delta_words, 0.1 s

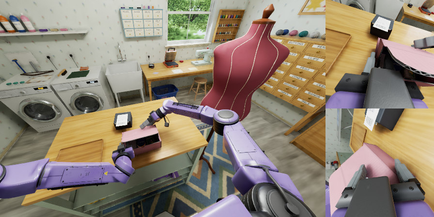R -119 569 485, -75 61 -25, 31 67 68, 84. L -222 563 342, -29 46 84, 93 -6 35, 28. Base. Camera 663, 0 65 76, 100 0 0

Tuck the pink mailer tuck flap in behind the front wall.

R right 0 tipaway 0 close 1 L right 7 up 22 near 27
